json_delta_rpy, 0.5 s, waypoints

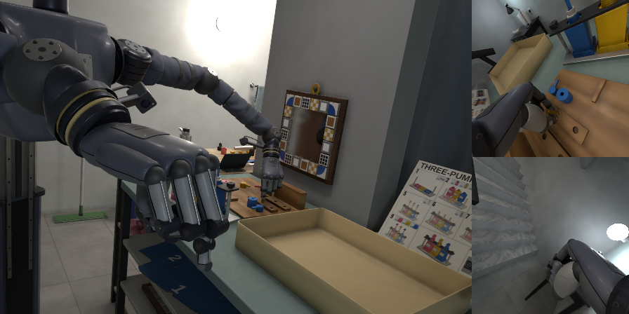R 688 -332 295, 43 1 -90, 90 -1 43, 0, tips 21 44 80, 18 47 124, 6 44 75, -10 40 66, -22 39 60. L 382 594 43, 0 0 -100, -51 86 0, 0, tips 15 -37 124, 16 -55 125, 6 -44 70, -10 -40 62, -21 -39 56. Base. Camera 839 -593 456, -43 88 -22, 88 46 12

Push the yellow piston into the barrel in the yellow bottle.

{"right": {"position": {"x": -0.4, "y": -0.1, "z": 0.3}, "rotation": {"roll": -0.1, "pitch": -0.1, "yaw": 0.3}, "thumb": {"thumb_x": 0.0, "thumb_y": 0.1, "thumb_z": -0.3}, "index": {"index_x": -0.1, "index_y": 0.2, "index_z": -0.4}, "middle": {"middle_x": 0.0, "middle_y": 0.0, "middle_z": -0.1}, "ring": {"ring_x": 0.0, "ring_y": 0.0, "ring_z": -0.1}, "little": {"little_x": -0.4, "little_y": -0.6, "little_z": 0.2}}, "left": {"position": {"x": -42.1, "y": -52.9, "z": 68.8}, "thumb": {"thumb_x": 0.9, "thumb_y": -9.8, "thumb_z": -3.3}, "index": {"index_x": 1.7, "index_y": 10.7, "index_z": -4.1}, "middle": {"middle_x": 0.1, "middle_y": -0.1, "middle_z": -5.4}, "ring": {"ring_x": 0.1, "ring_y": -0.4, "ring_z": -3.9}, "little": {"little_x": 0.0, "little_y": -0.8, "little_z": -4.1}}}
